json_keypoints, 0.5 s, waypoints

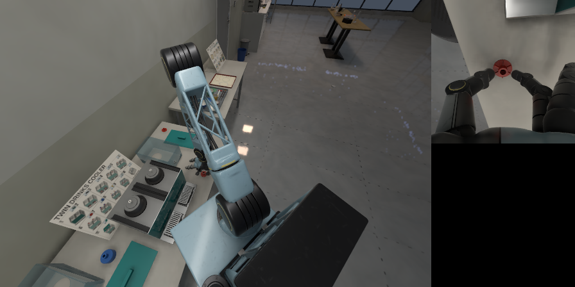R 452 -90 39, 5 3 -100, 89 46 6, 34, tips 0 -30 176, 30 122 159, 0 28 178, -30 125 157. Base. Camera 0 156 993, 49 -39 -78, -62 -79 0
{"arm": {"points": [445.8, -93.5, 159.0, 428.0, -102.8, 37.6, 476.2, -78.0, 40.8], "thumb": [0.0, -29.6, 175.7], "index": [30.3, 122.1, 159.4], "middle": [0.0, 28.0, 178.5], "ring": [-30.3, 124.5, 156.8]}, "base": [0.0, 0.0, 0.000]}

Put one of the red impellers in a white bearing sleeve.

{"arm": {"points": [446.2, -93.4, 146.8, 428.7, -102.9, 25.4, 477.0, -77.9, 28.7], "thumb": [0.0, -30.1, 175.7], "index": [30.3, 125.2, 156.3], "middle": [0.0, 28.1, 178.4], "ring": [-30.3, 124.0, 157.3]}}
